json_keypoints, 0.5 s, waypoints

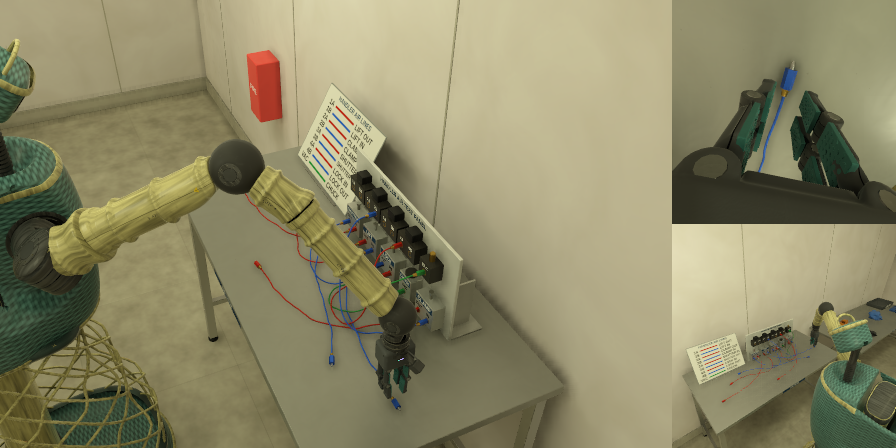R 681 -752 58, 0 -1 -100, -99 15 0, 29. Base. Camera 4 -1569 1368, 42 67 -61, 85 -53 0
{"arm": {"points": [681.1, -751.1, 178.4, 705.0, -755.3, 58.3, 656.9, -748.1, 58.4]}, "base": [0.0, 0.0, 0.000]}

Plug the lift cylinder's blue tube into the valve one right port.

{"arm": {"points": [682.0, -751.4, 140.0, 705.8, -755.0, 19.9, 657.5, -748.5, 20.0]}}
